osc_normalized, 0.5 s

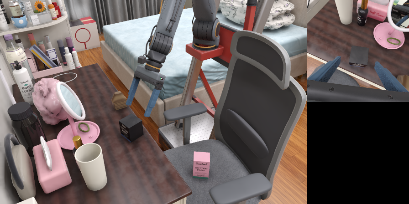R 638 325 893, 52 16 -84, 27 -96 -1, 108. Camera 921 1119 1502, -33 -75 -57, -89 44 -6

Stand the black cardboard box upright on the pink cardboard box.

[0.239, 0.040, -0.410, 0.000, 0.000, 0.000, -0.69]
